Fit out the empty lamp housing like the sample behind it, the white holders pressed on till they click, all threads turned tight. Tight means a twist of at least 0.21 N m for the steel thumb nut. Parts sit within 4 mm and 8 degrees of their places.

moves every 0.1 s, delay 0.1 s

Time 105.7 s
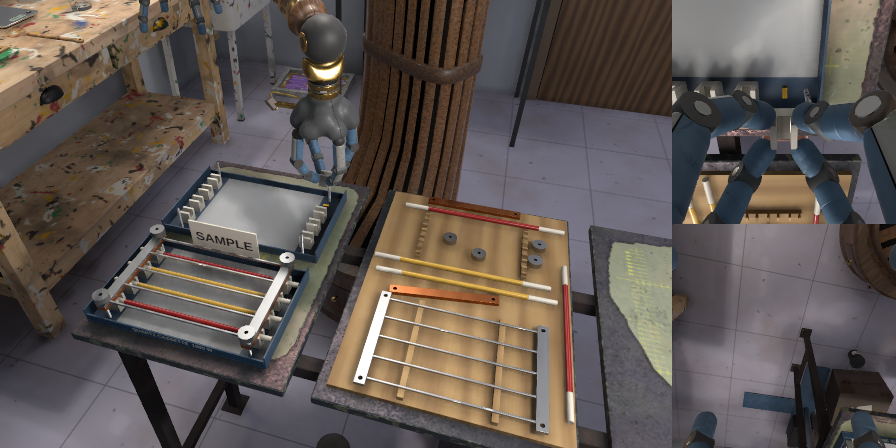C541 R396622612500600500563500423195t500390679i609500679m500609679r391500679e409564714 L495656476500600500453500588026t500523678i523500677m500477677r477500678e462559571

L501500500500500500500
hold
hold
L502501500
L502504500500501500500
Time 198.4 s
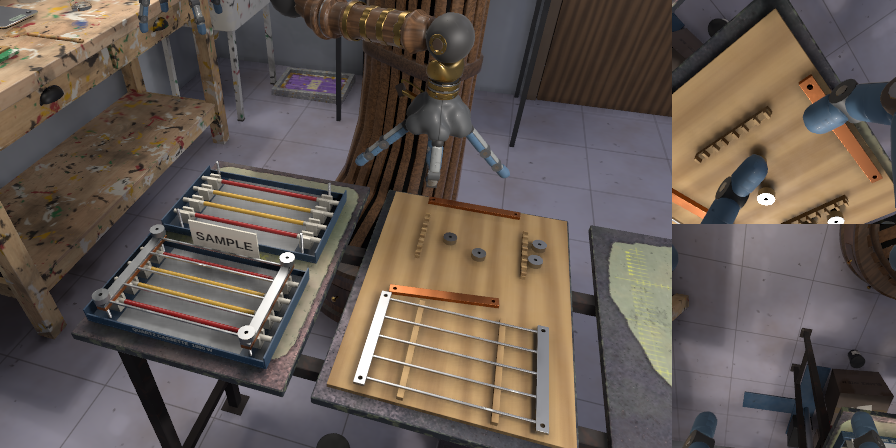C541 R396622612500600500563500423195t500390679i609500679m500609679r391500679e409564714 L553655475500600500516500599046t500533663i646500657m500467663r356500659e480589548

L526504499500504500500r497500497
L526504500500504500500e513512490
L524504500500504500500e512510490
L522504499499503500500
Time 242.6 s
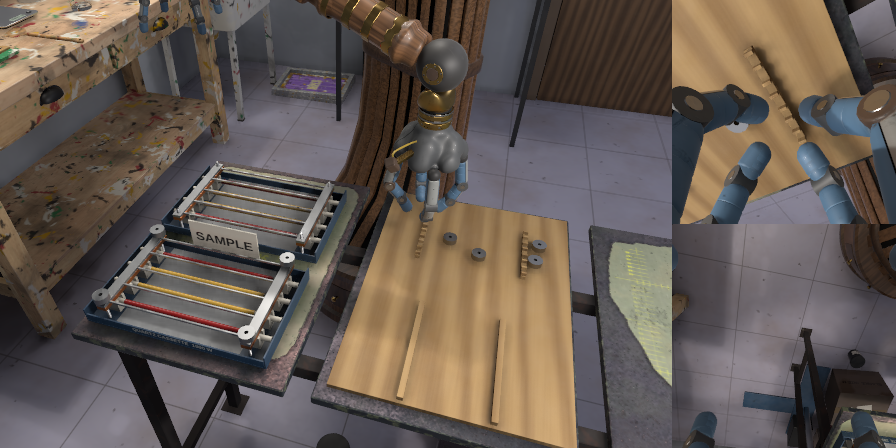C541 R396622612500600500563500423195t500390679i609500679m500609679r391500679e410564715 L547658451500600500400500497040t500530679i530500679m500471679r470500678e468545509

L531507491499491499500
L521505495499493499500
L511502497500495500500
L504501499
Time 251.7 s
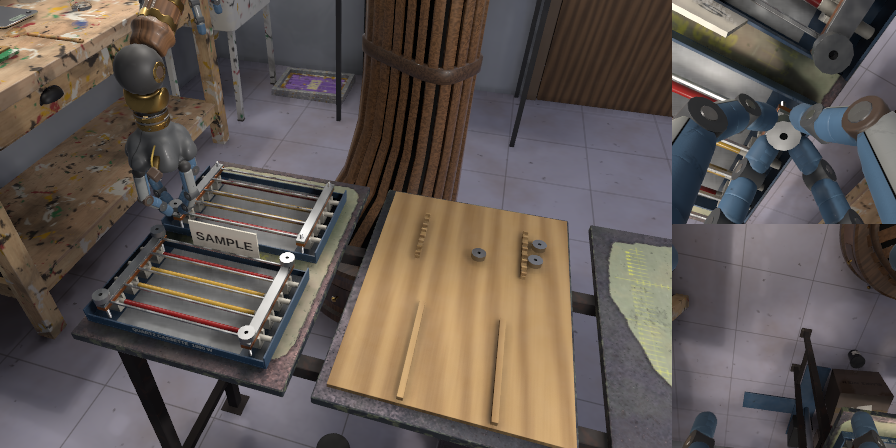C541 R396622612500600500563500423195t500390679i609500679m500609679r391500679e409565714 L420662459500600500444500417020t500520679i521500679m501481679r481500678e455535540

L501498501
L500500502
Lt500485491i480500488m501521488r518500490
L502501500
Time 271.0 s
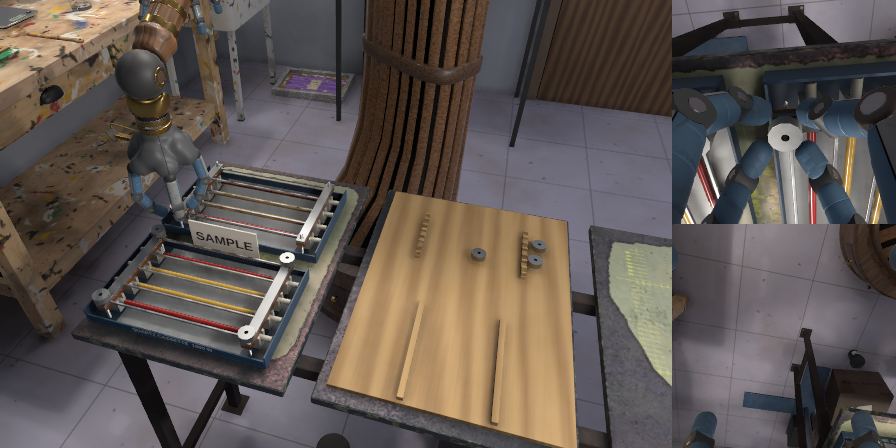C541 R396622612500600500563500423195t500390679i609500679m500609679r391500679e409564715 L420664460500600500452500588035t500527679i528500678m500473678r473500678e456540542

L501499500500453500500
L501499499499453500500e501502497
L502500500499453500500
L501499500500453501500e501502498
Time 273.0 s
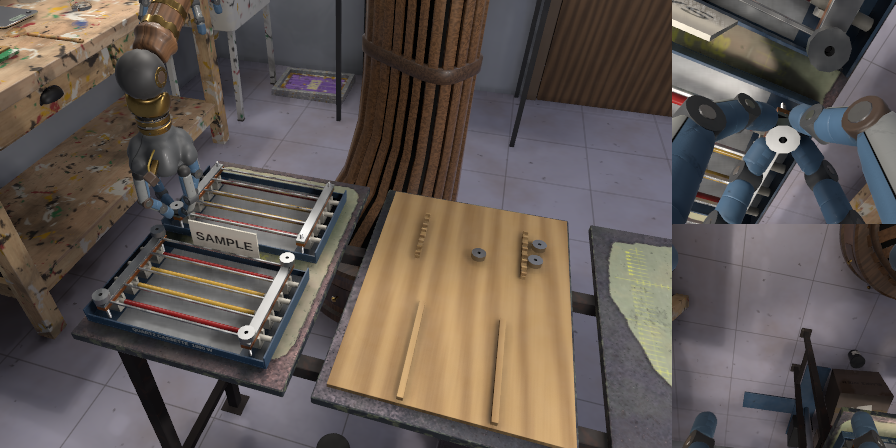C541 R396622612500600500563500423195t500390679i609500679m500609679r391500679e409565714 L420664460500600500434500424023t500520679i521500678m500477679r479501678e456541542

L502499500500543501500t500489494i486500492m500517491r515499492
L502499500500547501500t500488494i485500492m500518491r517499491e501501497
L502499500500547500500m500518490
L502499500500547500500i485499492r517498491e501502496
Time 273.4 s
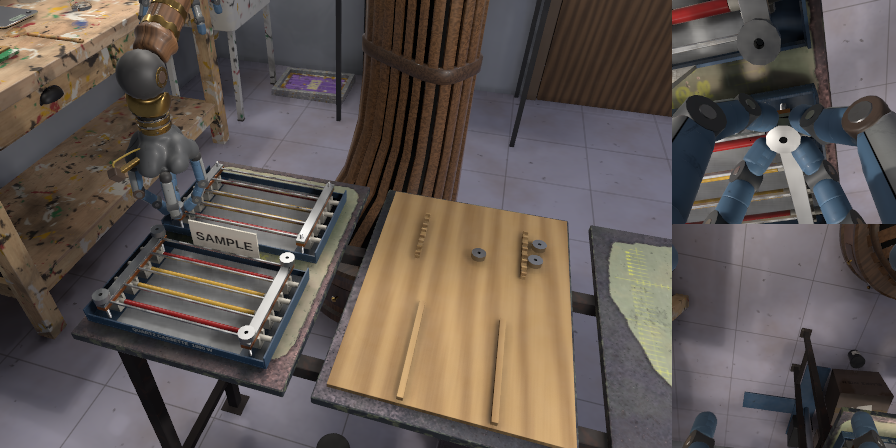C541 R396622612500600500563500423195t500390679i609500679m500609679r391500679e409564715 L419665460500600500402500480022t500519679i520501678m500478679r479501678e456541542

L502499499500547500500
L502499499500547500500e501501496
L502498499500547500500
L502499499500547500500e501501497
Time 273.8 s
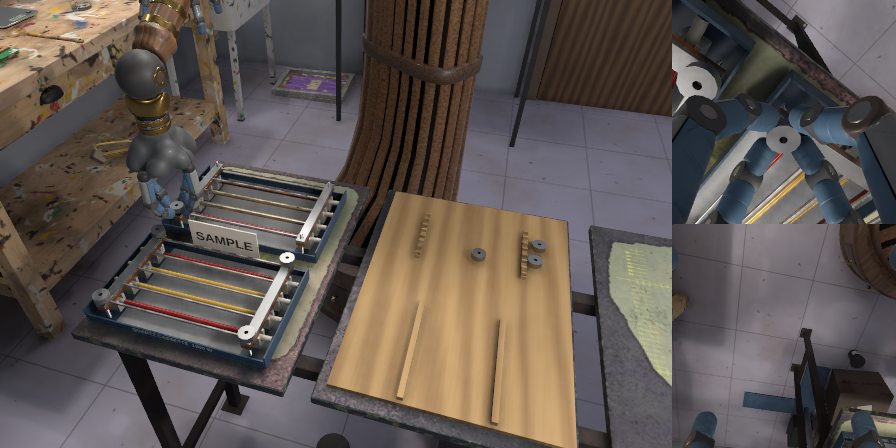C541 R396622612500600500563500423195t500390679i609500679m500609679r391500679e409565715 L419665460500600500413500549022t500520679i520501678m500478678r479501678e456541542

L502499499500547501500
L502498498500547501500e501501497
L502498498500547500500
L502499498499547500500e501501497
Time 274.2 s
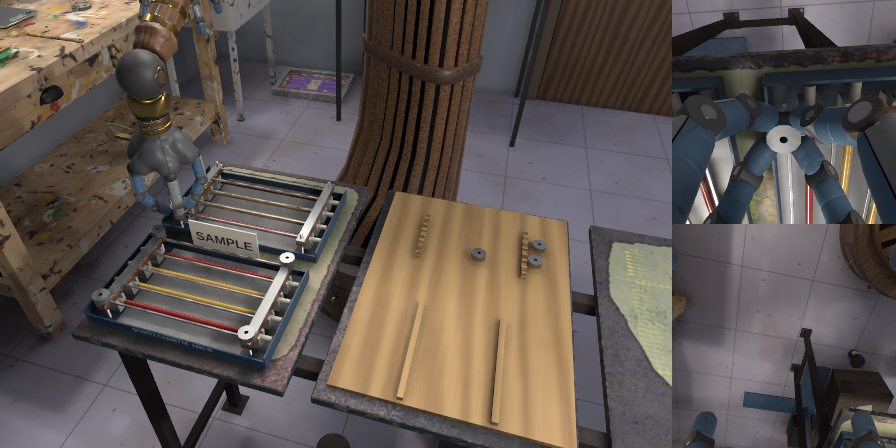C541 R396622612500600500563500423195t500390679i609500679m500609679r391500679e409565714 L419665460500600501466499594022t500520679i520501678m500478678r479501678e456540542

L502499498499547500500
L502498498500547500500e501501496
L501498498500547500500
L501498498500546501500e500500495
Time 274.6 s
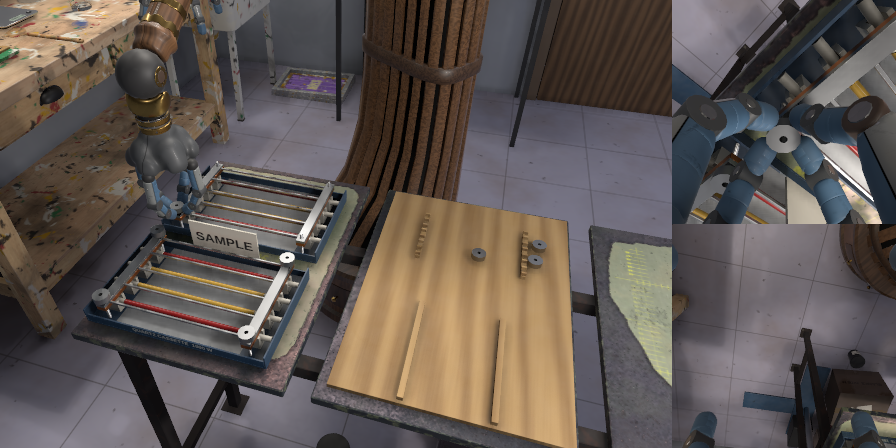C541 R396622612500600500563500423195t500390679i609500679m500609679r391500679e409564714 L420665460501600500536499593022t500520679i520501678m500478678r479501678e456540542

L501498498500547501500
L501498498500547500500e501501496
L501498498499547500500
L500498498499547501500e500500496
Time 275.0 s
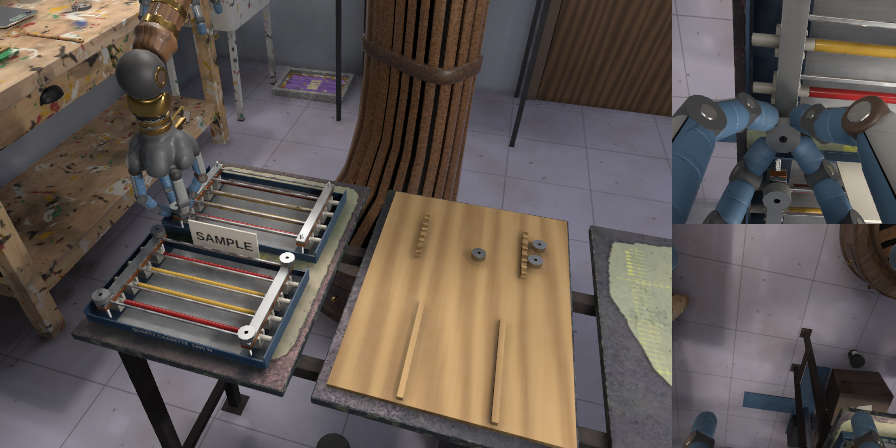C541 R396622612500600500563500423195t500390679i609500679m500609679r391500679e409565714 L420665460501600500588499547022t500520679i521501678m501478678r479501678e456540541

L500498498500547501500
L500498498500547500500e501501495
L500498498500547500500t500487493m498517491r516497491
L500498499500547501500e500500496
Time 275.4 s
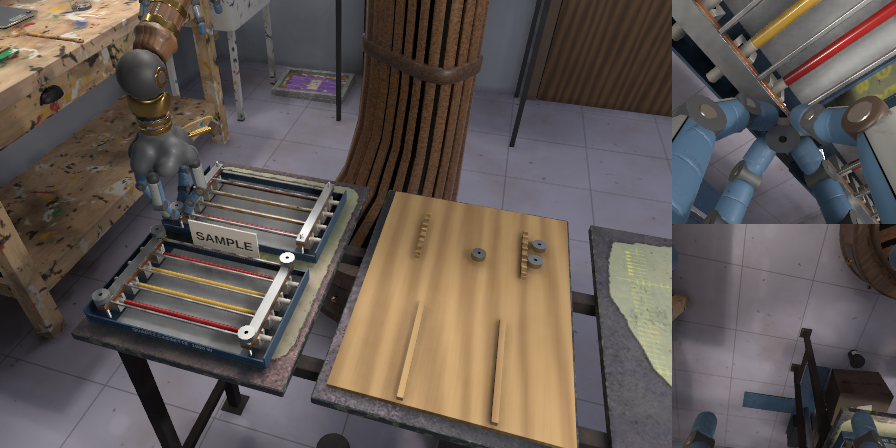C541 R396622612500600500563500423195t500390679i609500679m500609679r391500679e409564714 L420665460501600500597499478022t500520679i521501678m501478678r479501678e456539541

L500498499500543501500t500494497i492499496m499509496r508499496
L500498499500537501500t500501500i500501500m500501500r500501500e501500497
L500498500499526501500i501500500m500499500r499500500
L500498500499512500500t500502500i501500500r499500500
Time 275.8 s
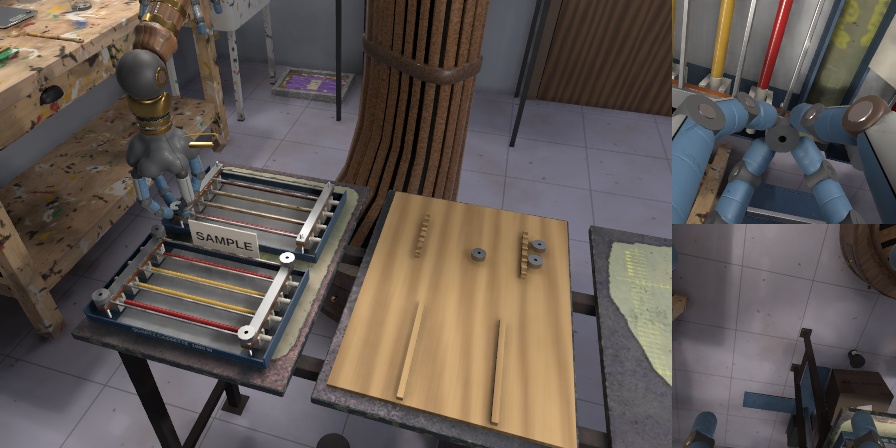C541 R396622612500600500563500423195t500390679i609500679m500609679r391500679e409565714 L420664460500600500567500426025t500521679i522501679m501476679r478501679e456538541

L501499501500496500500i501500499m500498499r498500499
L501499501500481500500t500503500i502500499m500498499r497500500e501501498
L502499500500468500500t500507500i506500500m500495500r494499501
L501499500500458501500m499497501r496499501
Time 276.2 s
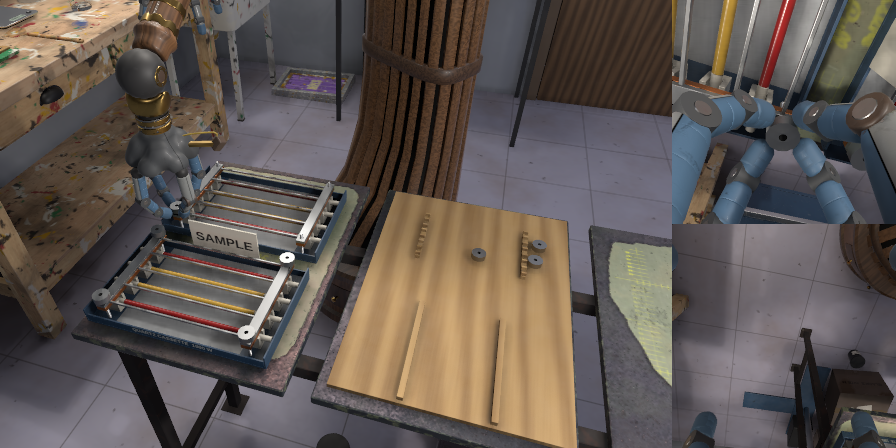C541 R396622612500600500563500423195t500390679i609500679m500609679r391500679e409564714 L419664460500600500577499436030t500524679i525501678m501474678r476501678e456538541

L502500500500454501500t500503500i503499501e501504497
L502499500500453500500i500499500r499500500
L501498500500453500500r499500500e501503497
L501499500500453500500
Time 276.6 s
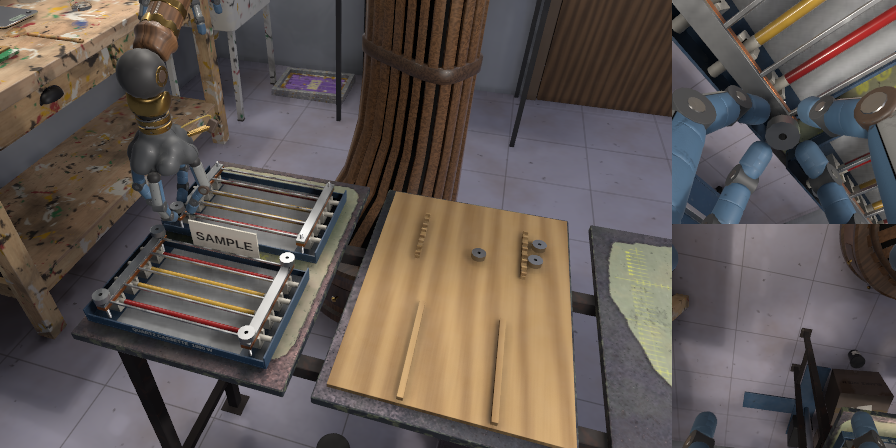C541 R396622612500600500563500423195t500390679i609500679m500609679r391500679e409564715 L420664460500600500600500500037t500528679i529500679m500472679r473500679e456539542

L501499499500453500500e501503496
L502500500500453500500
L502499500500453500500e501503497
L502499500500453500500
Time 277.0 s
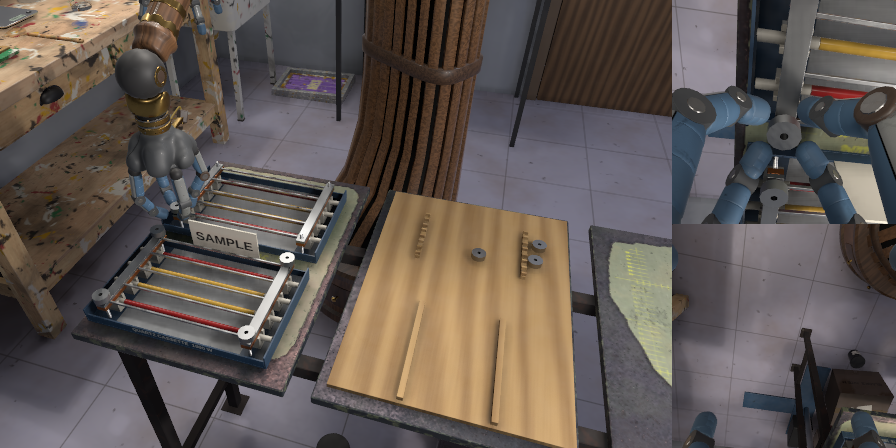C541 R396622612500600500563500423195t500390679i609500679m500609679r391500679e409565715 L420664460501600500575500566037t500528679i528500679m500472679r472500679e456540542

L501499500500453501500e501503497
L501499501500453501500
L501499500500453500500e502503498
L502500500500453500500
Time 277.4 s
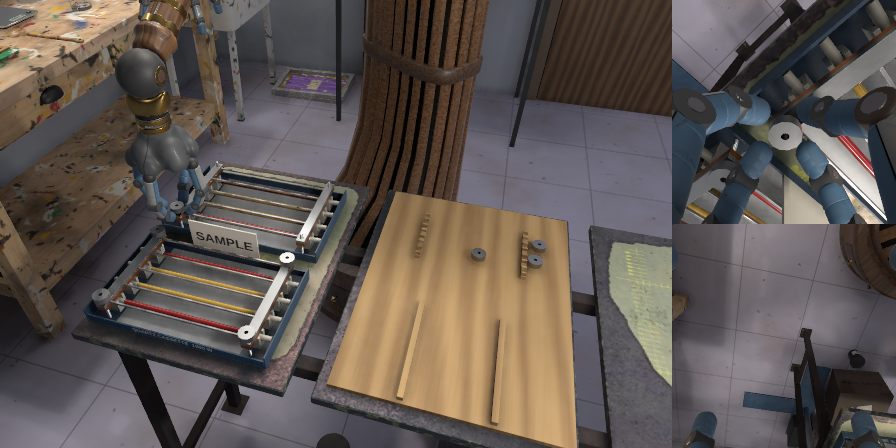C541 R396622612500600500563500423195t500390679i609500679m500609679r391500679e409565714 L420664460501600500505500600037t500528679i528500679m500472679r472500679e456540542

L502500500500453500500e501503496
L502500500500453500500
L501498500500453501500e501502499
L501499500500453501500
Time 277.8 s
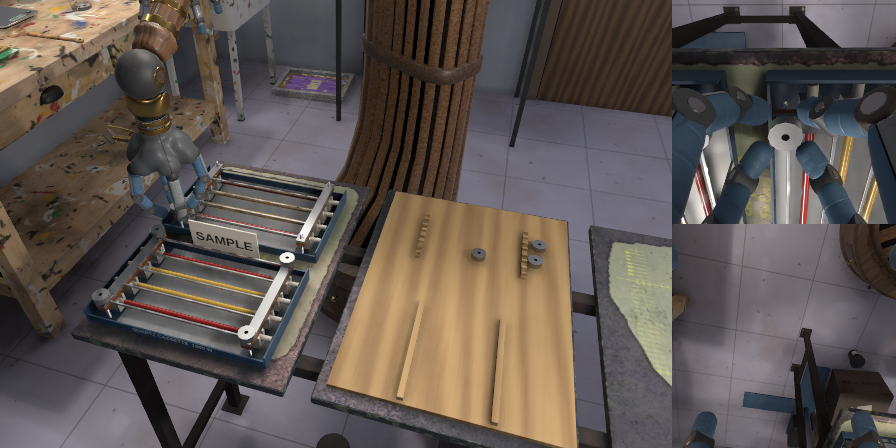C541 R396622612500600500563500423195t500390679i609500679m500609679r391500679e409565714 L420664460501600500445500584037t500528679i528500679m500472679r472500679e456540542

L501499500500453500500e501502496
L502500500500453500500
L502499500499453500500e500502498
L502499500500453500500
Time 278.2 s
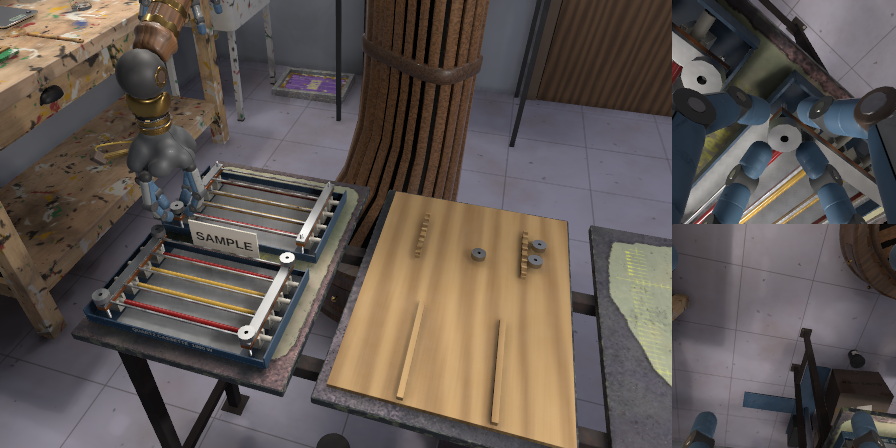C541 R396622612500600500563500423195t500390679i609500679m500609679r391500679e409565715 L420664460500600500404500527037t500528679i528500679m500472679r472500679e456541542

L501498500500453500500e501502497
L502499500500453500500
L502499500500453500500e501503498
L502500500500455500500t500495500i496500500m500505500r504500500
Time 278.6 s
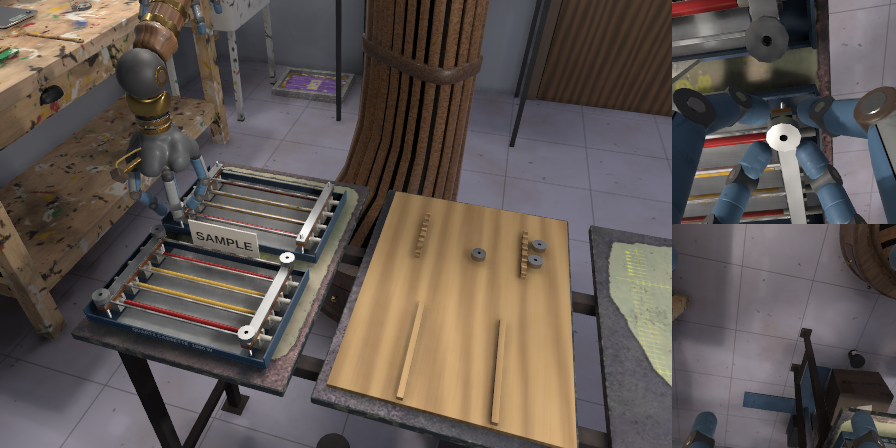C541 R396622612500600500563500423195t500390679i609500679m500609679r391500679e409564714 L420664460500600500410500457037t500528679i528500679m500472679r472500679e456541542

L501499499500460500500t500494500i495500500m500506500r505500500e501502496
L501499500500470500500t500494500i495500500m500506500r505500500
L501499500500484500500t500494500i495500500m500506500r506500500
Lt500494500i495500500m500502499r506500500
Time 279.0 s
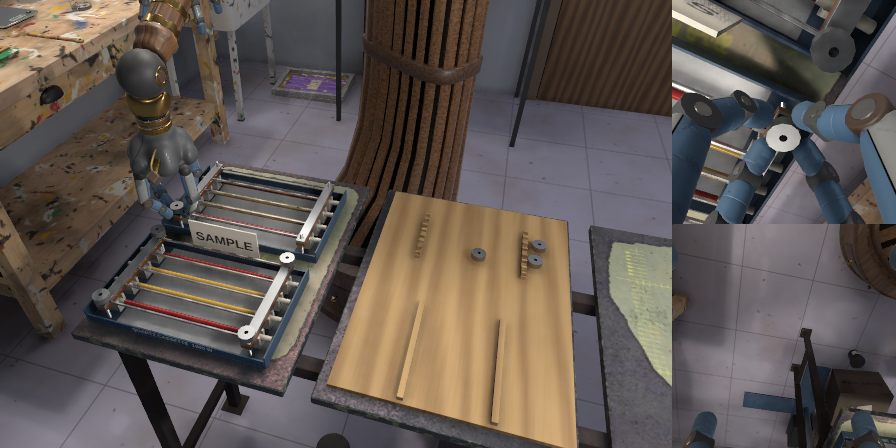C541 R396622612500600500563500423195t500390679i609500679m500609679r391500679e409565714 L420664460500600500444500417025t500522679i524500679m500477680r477500679e456541542

Lt500499500i495500500r506500500
Lt500496498i497500499m500506498r504500498
Lt500492495i491500495m500513494r510500494
Lt500487493i484500491m500519491r516500490
L502500500500504500500t500486492i482500489m500520489r519500489
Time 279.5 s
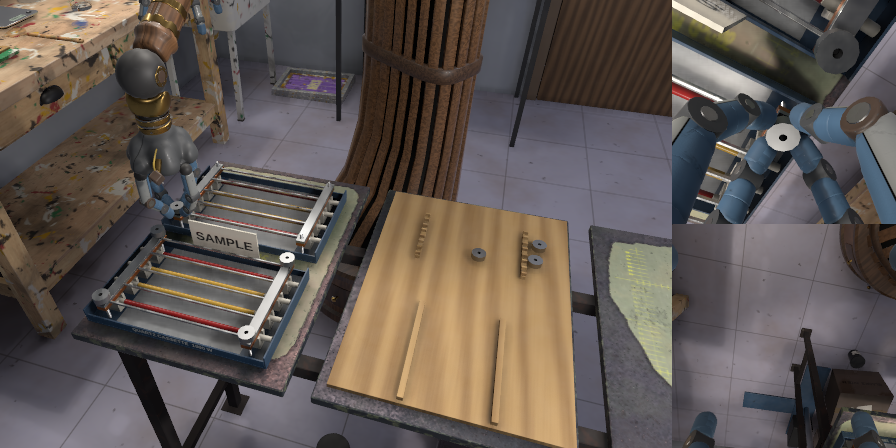C541 R396622612500600500563500423195t500390679i609500679m500609679r391500679e409565714 L420664460500600500445500417022t500520680i521500679m500478680r479500680e456541542

L502499500500516500500i483500490r518500490
L502499500500529500500t500487493e501501497
L502499500500539501500
L502499500500545501500e501501497
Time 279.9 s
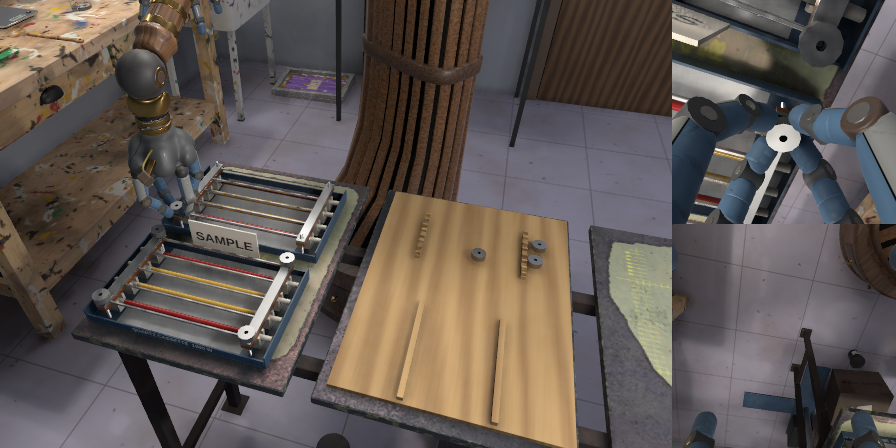C541 R396622612500600500563500423195t500390679i609500679m500609679r391500679e409565715 L420665460500600500427500432020t500519679i520500678m500479679r480500679e456541542

L502499500500547500500
L502499500500547500500e501502496
L502499500500547500500
L502499499500547500500e501501496
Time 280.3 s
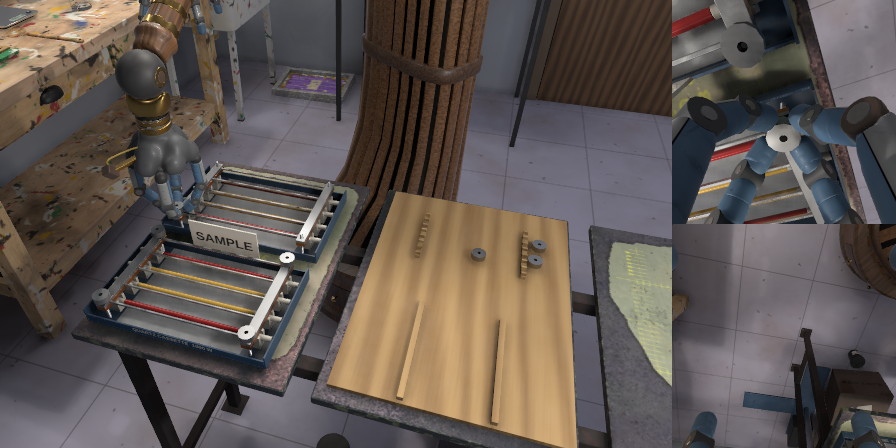C541 R396622612500600500563500423195t500390679i609500679m500609679r391500679e409564715 L420665460500600500400500494020t500519679i520500678m500479679r480500679e456541542

L502498499500547501500
L502499499500547501500e501501497
L502499499500547500500
L502498499500547500500e501501496
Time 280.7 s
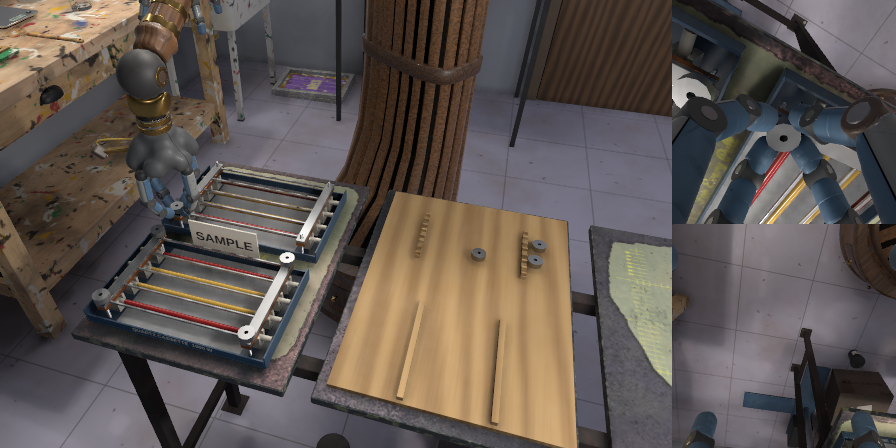C541 R396622612500600500563500423195t500390679i609500679m500609679r391500679e409564715 L420665460500600500421500561020t500519679i520500678m500479679r480500679e456540542

L501498499500547500500
L501499499500547500500e501501496
L501498499500547501500
L501498499500547501500e501501498
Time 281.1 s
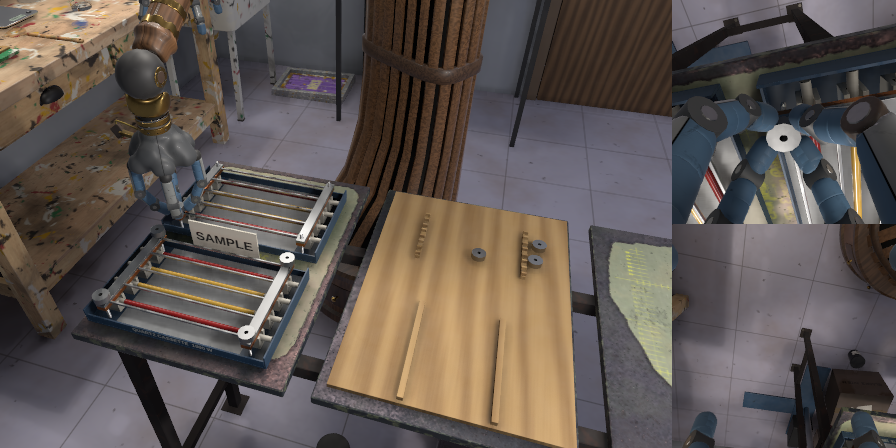C541 R396622612500600500563500423195t500390679i609500679m500609679r391500679e409564714 L420665460501600500480500598020t500519679i520500678m500480679r480500679e456540542

L501498499500547500500
L501498499500547500500e501500496
L501498499500547500500
L501498499500546501500e500500496
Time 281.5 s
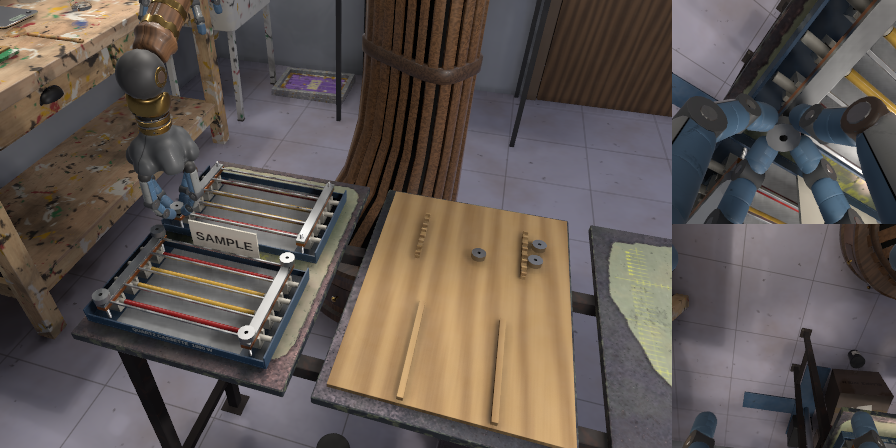C541 R396622612500600500563500423195t500390679i609500679m500609679r391500679e409564714 L420665460501600500557500582020t500520679i520500678m500480679r480500679e456540542

L501498499500547501500
L501498499500547500500e501500496
L501498499500547500500
L501498499500547500500e501500496
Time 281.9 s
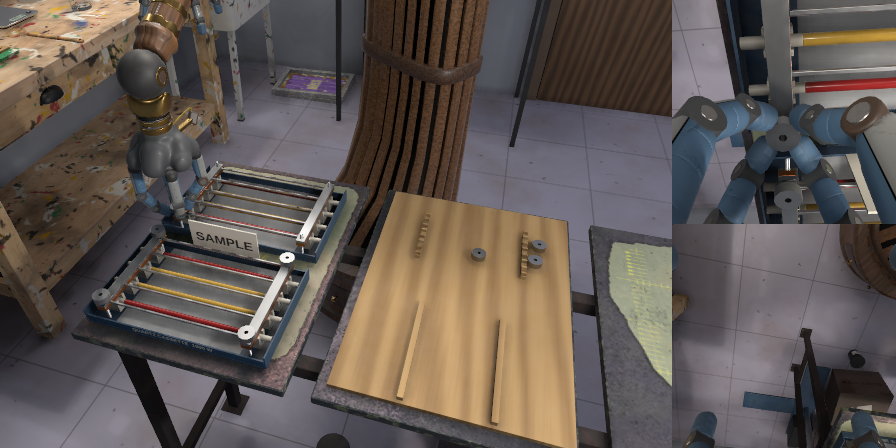C541 R396622612500600500563500423195t500390679i609500679m500609679r391500679e409565714 L420665460500600500594500534020t500519679i521500678m501479679r480500679e456539542

L501498500500547500500m499518491
L501498500500547500500e500501496
L501498500500546501500t500489494i486500492m499515492r514500492
L501498500500541501500t500496498i495500497m500506497r506500497
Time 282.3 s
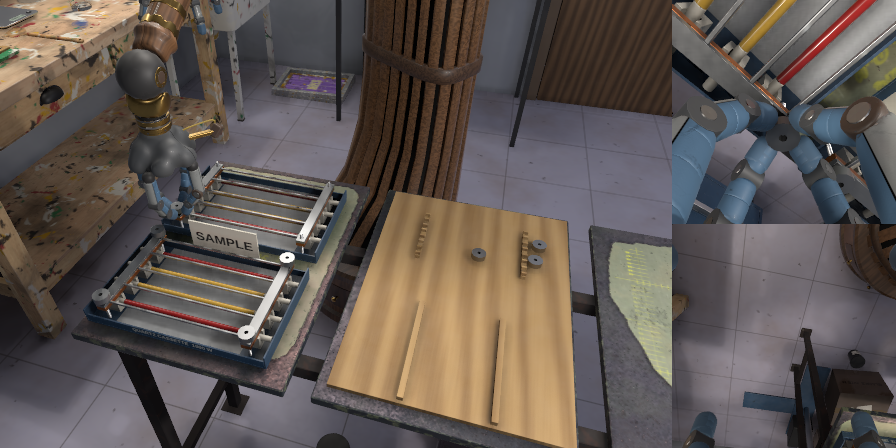C541 R396623612500600500563500423195t500390679i609500679m500609679r391500679e409565714 L420665460501600500590500456020t500519679i521500678m500479679r480500679e456539541

L501498500500534500500t500501500i501500500m501500500r499500500e501501497
L501498500500520500500t500501500i501500500m500499500r499500500
Lt500502500i501500500m500499500r499500500
L502499500500490500500t500502499i501500499m500498499r498500499
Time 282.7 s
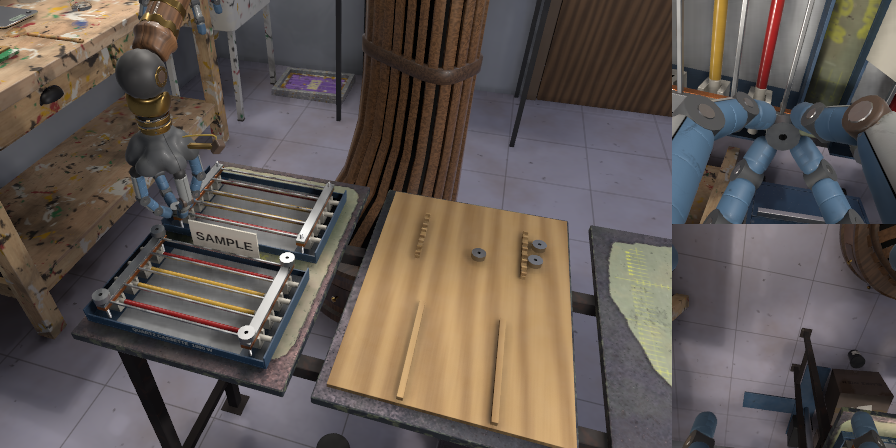C541 R396622612500600500563500423195t500390679i609500679m500609679r391500679e409565714 L420664460500600500565500424024t500521680i523500679m501478680r479500679e456538541

L502499500500475500500t500505499i504500499m500495499r495500499
L502500501500463500500t500505500i506500500r495500500e501503498
L501500501500456500500i504500501
L501499500500454500500i501500500e502503499
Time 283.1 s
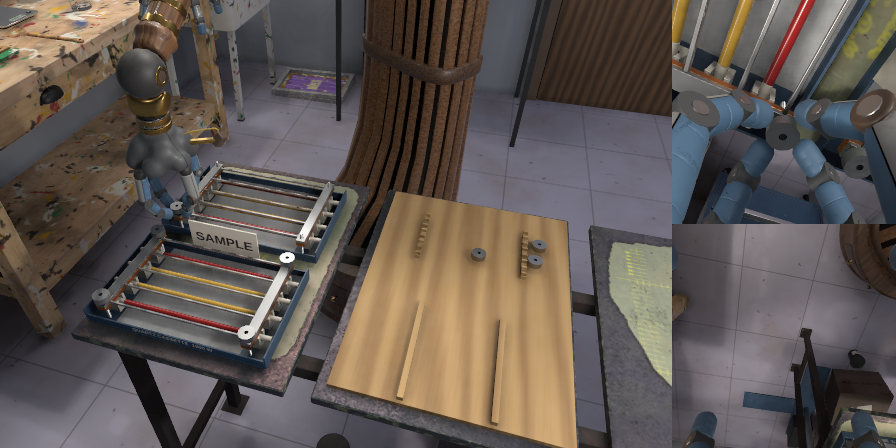C541 R396622612500600500563500423195t500390679i609500679m500609679r391500679e409565714 L420664460500600500586500449033t500526679i526500678m501474679r475500678e456539541

L502499500500453500500i499500500r499500500
L501499499500453500500i499500500m499500500e502503498
L501499500500453500500
L501499500500453500500e501503497
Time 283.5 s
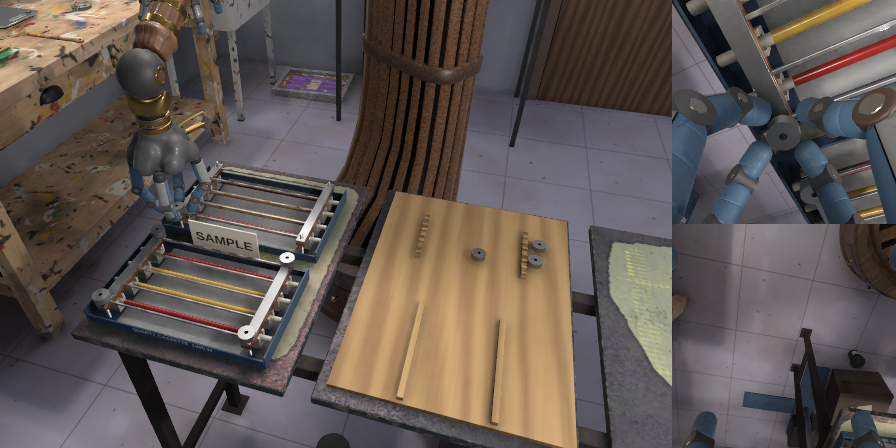C541 R396622612500600500563500423195t500390679i609500679m500609679r391500679e409564714 L420664460500600500598500517035t500527679i527500679m500472679r473500679e456539542

L502499500500453500500
L502499500500453500500e501503497
L502499500500453500500
L501499500500453501500e501503497
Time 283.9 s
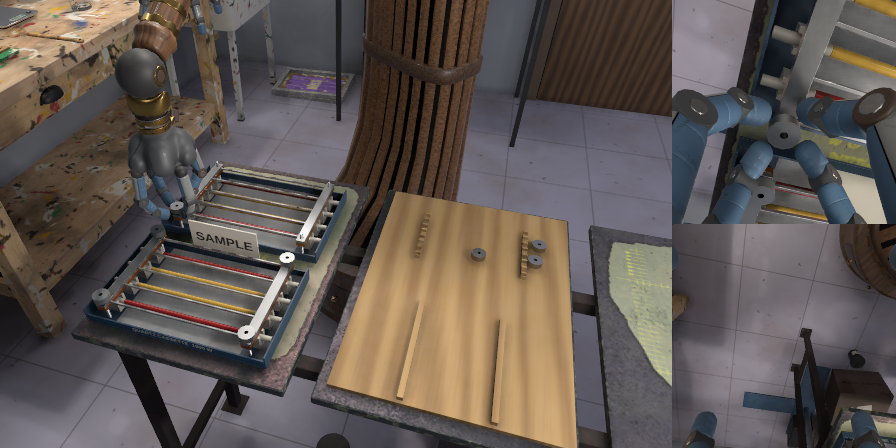C541 R396622612500600500563500423195t500390679i609500679m500609679r391500679e409565714 L420664460501600500556500583035t500527679i527500679m500472679r473500679e456540542

L501500500500453501500
L502500500500453500500e501503496
L502500501500454500500
L501498500500454500500e501502498
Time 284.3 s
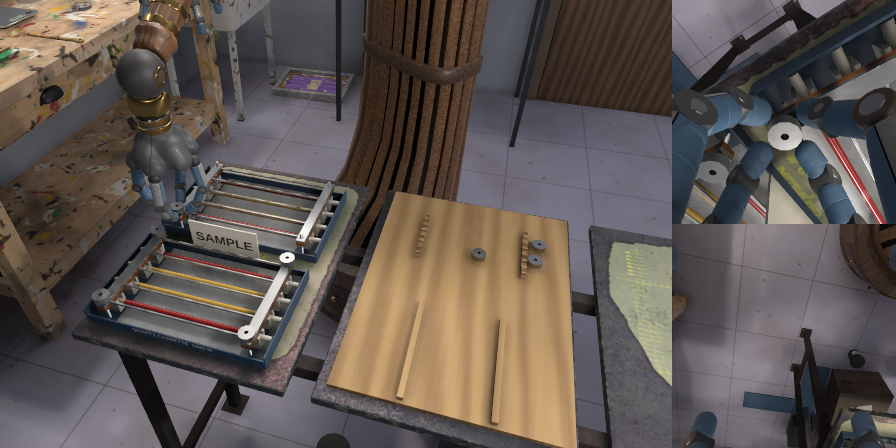C541 R396622612500600500563500423195t500390679i609500679m500609679r391500679e409565715 L420665460500600500496500600035t500527679i527500679m500472679r473500679e456540542

L502499500500453500500
L502499499500453500500e502502498
L502500500500453500500
L501499500500453500500e501502497
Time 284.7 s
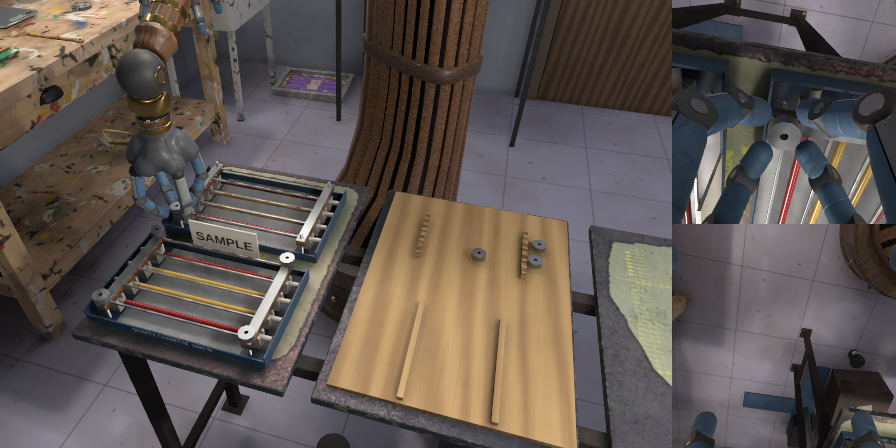C541 R396622612500600500563500423195t500390679i609500679m500609679r391500679e409564714 L420664460500600500432500573035t500527679i527500679m500472679r473500679e456541542

L502500500500453500500
L501498499499453500500e501501499
L502499500499453500500
L501499500500453500500e501502497
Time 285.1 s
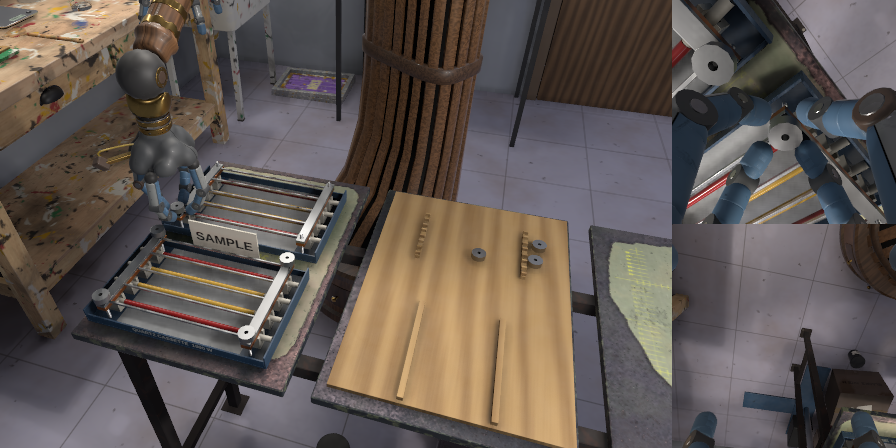C541 R396622612500600500563500423195t500390679i609500679m500609679r391500679e409564714 L420664460500600500400500502035t500527679i527500679m500472679r473500679e456541543

L502500500500453500500
L501498500500453500500t500498500m500501500e501502498
L501499501500458500500t500494500i495500500m500505500r505500500
L501499500500464500500
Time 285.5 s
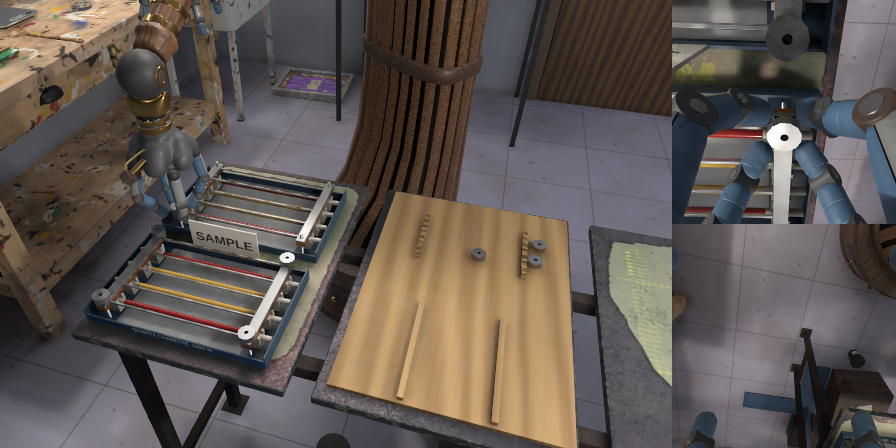C541 R396622612500600500563500423195t500390679i609500679m500609679r391500679e409565714 L420664460500600500418500443035t500527679i527500679m500472679r473500679e456541543

L502500500500476500500t500494500i495500500m500506500r505500500e501502497
L502499500500490501500t500494500i495500500m500506500r505500500
Lt500499499i495500500m500506500r505500500
L502500500500500500500t500497498i498500499m500502499r501500499
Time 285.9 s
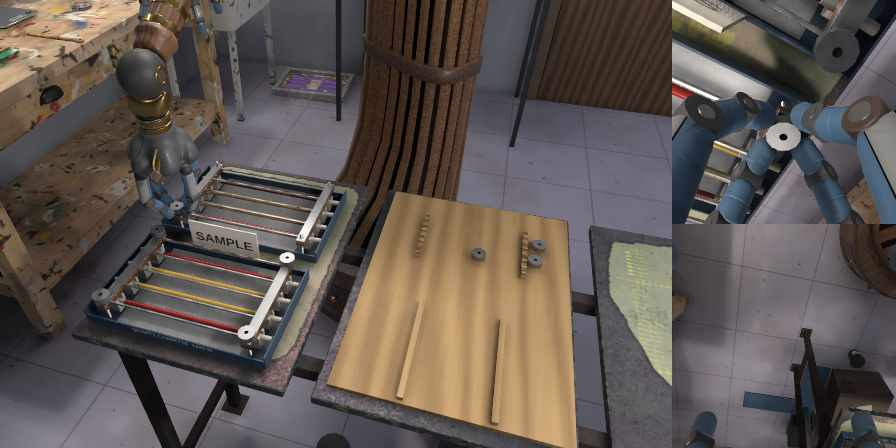C541 R396622612500600500563500423195t500390679i609500679m500609679r391500679e409565714 L420664460500600500445500417023t500521680i522500679m500478680r478500679e456541543

Lt500492496i492500496m500509495r508500496
Lt500487494i486500492m500515491r514500492
Lt500488495i487500493m500514493r513500493
L501499500500508500500t500489495
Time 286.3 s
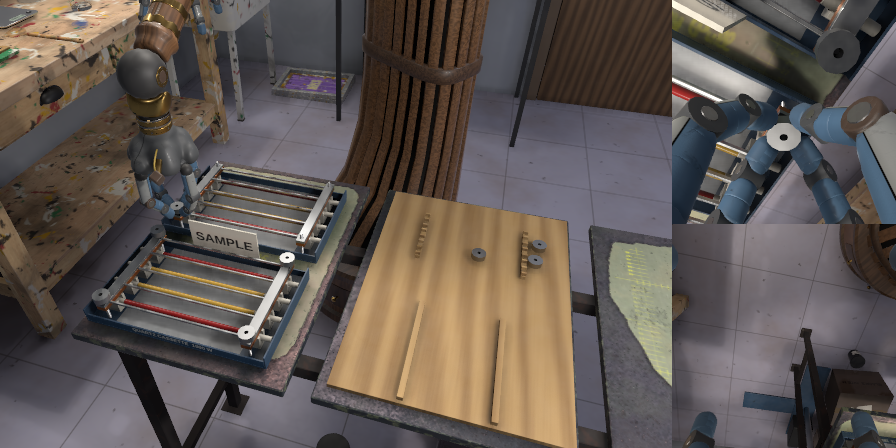C541 R396622612500600500563500423195t500390679i609500679m500609679r391500679e409565714 L420664460500600500445500417021t500520679i520500679m500479679r479500679e456541542

L502499500500521500500
L502499500500534500500m501514493e501502496
L502499500500542500500t500489494m502514492r513499493
L502499500500546500500t500487493i485502491m502517490r516499491e501501497
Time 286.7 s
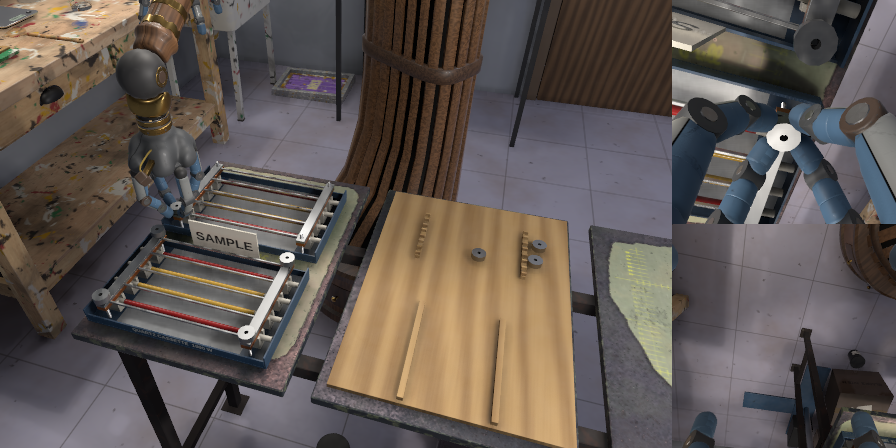C541 R396622612500600500563500423195t500390679i609500679m500609679r391500679e409565715 L420664460500600500418500443021t500519680i520499679m499479679r479501679e456541542

L502499500500547500500t500486492i483502490m502519489r518499490
L502499500500547501500i483502491e501501497
L502498500500547501500i484502491
L502498500500547500500m502518490e501501497
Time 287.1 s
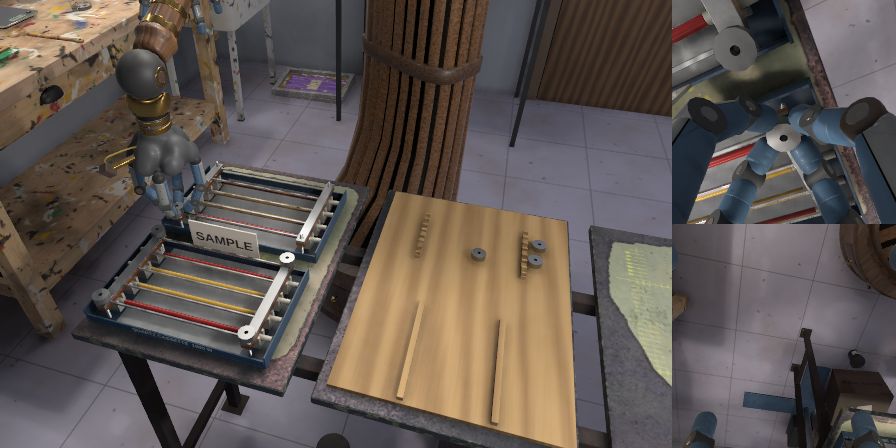C541 R396622612500600500563500423195t500390679i609500679m500609679r391500679e409564715 L420665460500600500400500502020t500519679i520499678m499479679r480501678e456541543

L502498500500547500500
L502498499500547500500e501501496
L502498499500547500500
L502498499500547500500e501501496
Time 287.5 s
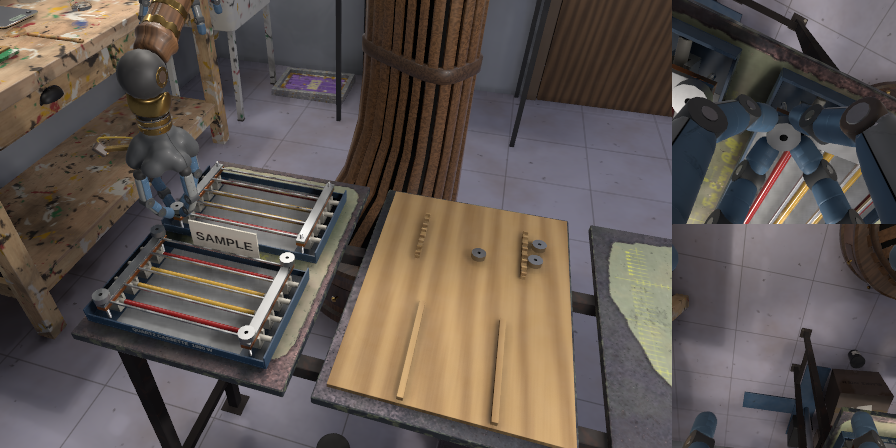C541 R396622612500600500563500423195t500390679i609500679m500609679r391500679e409564715 L420665460500600500425500567020t500519679i520500678m499480679r480501678e456540542

L502498499500547500500
L502498499500547500500e501501496
L501498499500547500500
L501498499500547500500e501501496
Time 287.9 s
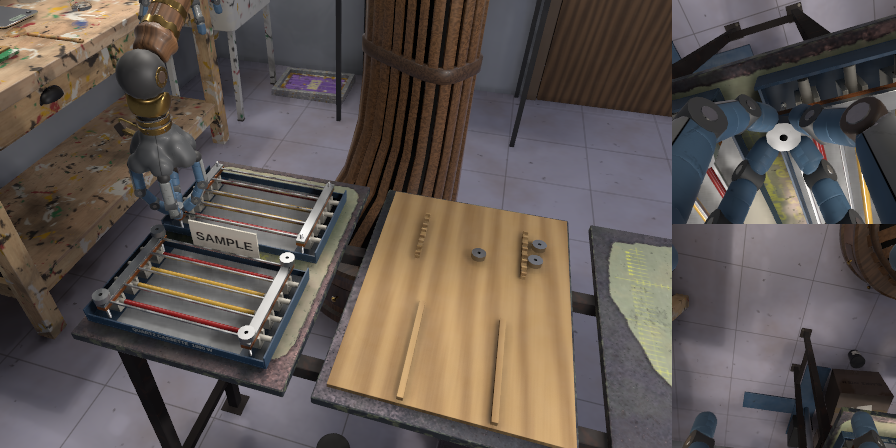C541 R396622612500600500563500423195t500390679i609500679m500609679r391500679e409564715 L420665460500600500487500599020t500519679i520500678m499480679r480500678e456540542

L502498499500547500500
L501498499500547501500e501500498
L501498499500547501500
L501498499500547500500e501500497
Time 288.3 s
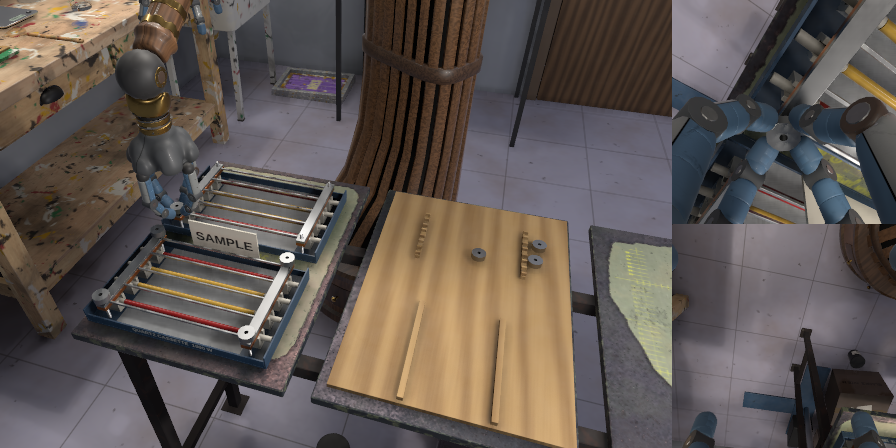C541 R396622612500600500563500423195t500390679i609500679m500609679r391500679e409564714 L420665460500600500555499583020t500519679i520500678m500480679r480500678e456540542

L501498499499547500500
L501498499500547500500e501500497
L501498500500547500500
L501498500500547501500e500500497
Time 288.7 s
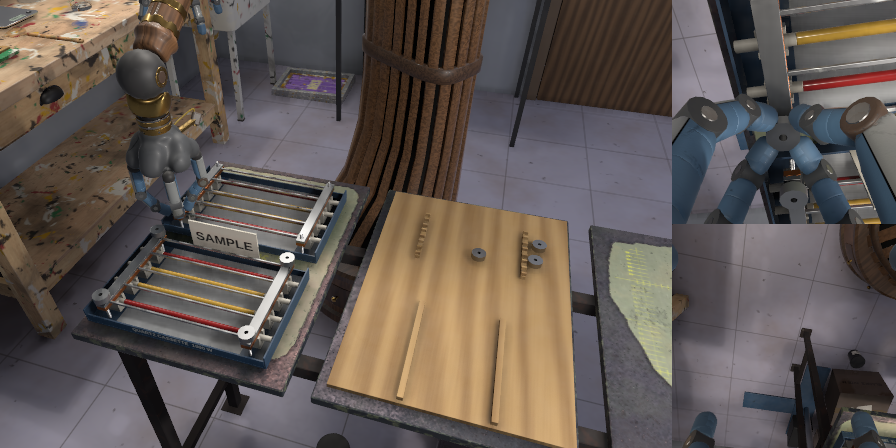C541 R396622612500600500563500423195t500390679i609500679m500609679r391500679e409564714 L420665460501600500596499527020t500519679i520500679m500479679r480500678e456540542

L501498500500547501500
L501498500500547500500e501500497
L501498500500545500500
L501498500500538500500e501500496
